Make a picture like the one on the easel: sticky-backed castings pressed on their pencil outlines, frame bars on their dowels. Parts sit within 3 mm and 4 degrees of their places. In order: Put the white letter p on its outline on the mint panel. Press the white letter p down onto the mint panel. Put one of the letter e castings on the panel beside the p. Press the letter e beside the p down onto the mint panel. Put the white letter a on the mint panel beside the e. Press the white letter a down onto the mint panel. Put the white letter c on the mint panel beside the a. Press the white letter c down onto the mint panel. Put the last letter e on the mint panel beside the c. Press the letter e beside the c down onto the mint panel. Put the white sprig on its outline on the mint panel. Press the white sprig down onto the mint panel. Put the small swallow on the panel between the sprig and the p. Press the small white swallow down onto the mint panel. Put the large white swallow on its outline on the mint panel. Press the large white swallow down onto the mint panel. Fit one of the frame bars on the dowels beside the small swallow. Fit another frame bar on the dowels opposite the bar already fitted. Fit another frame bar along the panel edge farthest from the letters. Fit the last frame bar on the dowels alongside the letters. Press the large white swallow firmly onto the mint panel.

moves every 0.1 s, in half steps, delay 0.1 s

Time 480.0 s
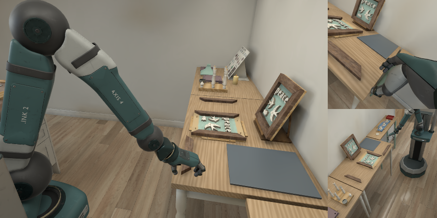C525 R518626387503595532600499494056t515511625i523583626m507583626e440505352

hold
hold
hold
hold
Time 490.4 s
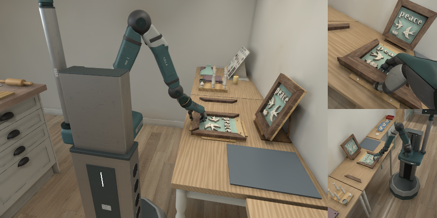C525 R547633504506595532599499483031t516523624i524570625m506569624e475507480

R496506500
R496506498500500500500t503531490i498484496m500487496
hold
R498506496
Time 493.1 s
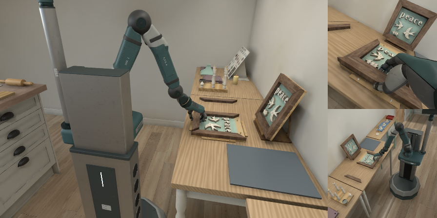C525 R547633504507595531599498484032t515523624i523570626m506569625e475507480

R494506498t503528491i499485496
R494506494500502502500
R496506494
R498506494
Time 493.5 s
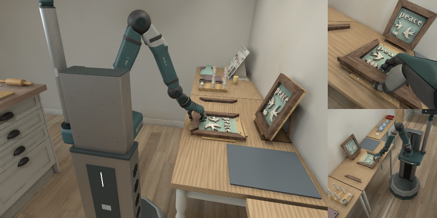C525 R546633504507595531599498483032t516523624i524570626m506569625e474507480

R502506494
R504506496
R504502498
R504498502
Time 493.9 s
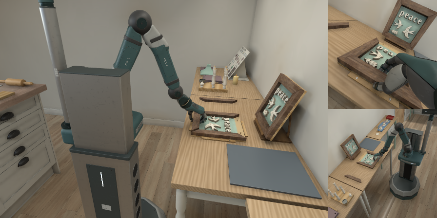C525 R547634503506595531599499483032t516523624i524570626m506569625e475507479

R504498504m500487496
R500500504
R496504502
R496506502
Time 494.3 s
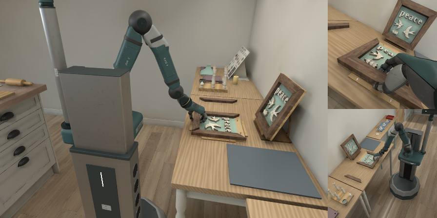C525 R547634504506595531599499483032t516523624i524570626m507570625e475507480

R498508500
Rt502527492m499487495
hold
R500502502
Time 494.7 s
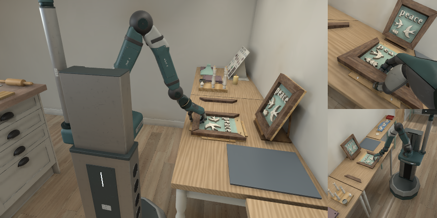C525 R547635504506595531599499483032t516523624i524570626m507569625e476508480

hold
Rt501521495i499489498m499491497
Rt500507498i500496499m500497499
Rt500499500i500501500m500501500
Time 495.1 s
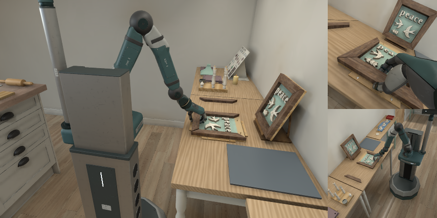C525 R547635504506595531599499483032t516522624i524570626m506569625e477508480

Rt500497500i500503500m500503500
Rt500496500i500505500m500505500
Rt500495500i500506500m500508501
Rt500497500i500504500m500508501
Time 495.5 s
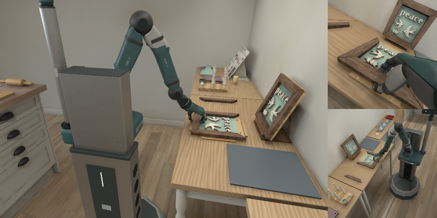C525 R547635504506595531599499483039t516518624i524574626m507572624e477508480

Rt499499500m500508502
R500502500
Rm500505501
Rt500501500
Rm499505501
hold
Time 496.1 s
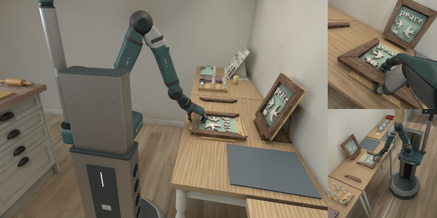C525 R547635504506595531599499483045t515517624i524577626m507578625e476508480

hold
R500498502m500503502
R500490502
R502470502
R504454504498498500500m500497500
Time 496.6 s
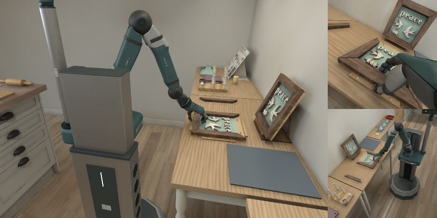C525 R547634504506595531599499483047t515517624i524577626m506581627e475507480

R511454521494488498500m500495499
R524468539490478495500t500494500i500506500m500502499
R541484564484468495500m500504499
R552494585480458493500
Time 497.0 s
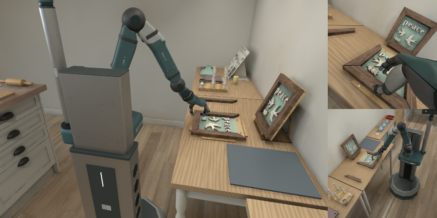C525 R550626509505596527600496494050t515515624i524579626m506580626e469505479

R557500599476452491500
R559500605477450489500
R561500607477452487500
R560500611477452485500
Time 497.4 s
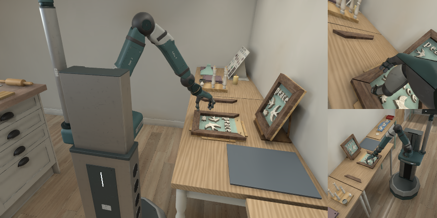C525 R562625528505599512596492527056t515512624i524582626m506583625e478509486

R562500613475450483500
R562500615475450483500
R564500615475452483500
R564502617475452481500
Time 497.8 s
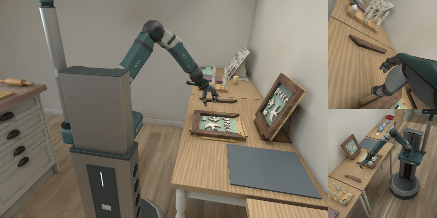C525 R577625552516599495577491563056t515512624i524582626m506583625e490520499

R564502619475454481500
R564502619475454479500
R562502615477456479500
R559502605479460479500
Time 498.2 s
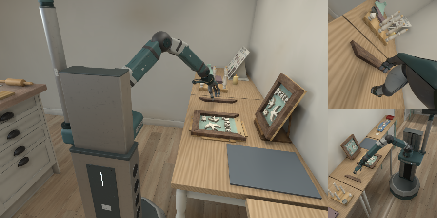C525 R591625575532594485551496586056t515512624i524582626m506583625e499534511

R546502580485470483500
R529502556491480489500
R515500529494490494500
R505500512498494496500
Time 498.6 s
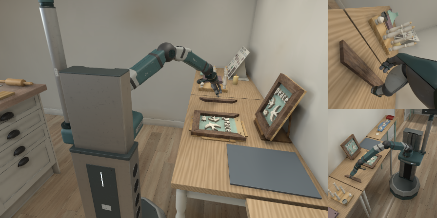C525 R598626587541590483538500593056t515512624i524583626m506583625e503543517

R502500504
hold
hold
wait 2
R500516502
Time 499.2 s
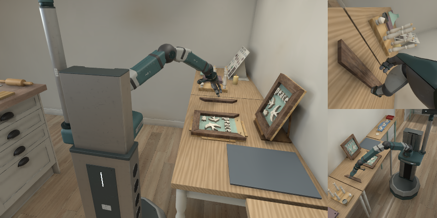C525 R599626588543589483536500593056t515512624i524582626m506583625e504545518

R502532504502502502500
R502542504
R502540504
R500538502
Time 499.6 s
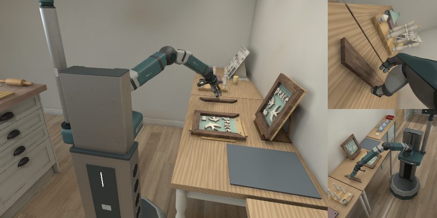C525 R599632588541590484537500593056t515512624i524582626m506583625e505548519

R500534500
R500520500
hold
hold
